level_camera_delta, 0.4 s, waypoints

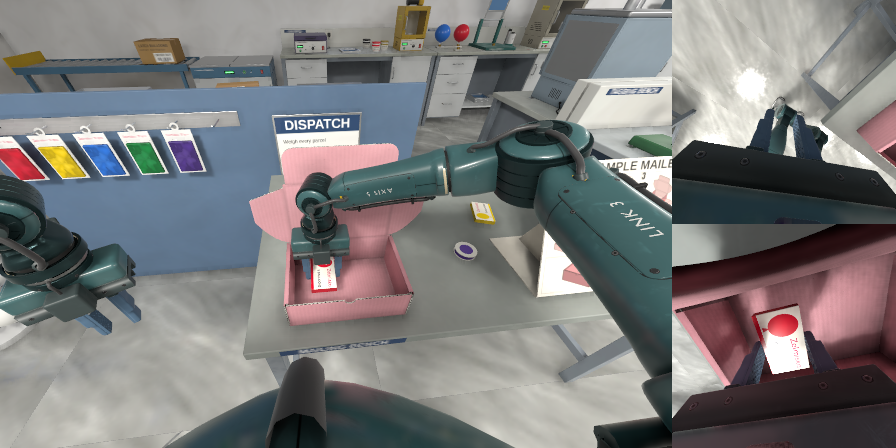R -30 457 347, 1 100 -1, 100 -1 10, 54. L -331 364 186, 0 100 -1, 86 1 52, 28. Base. Head -6 42. Camera 1316, 0 67 74, 100 0 0

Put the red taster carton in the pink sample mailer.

R500538499500500500492 L500500500 B500500500
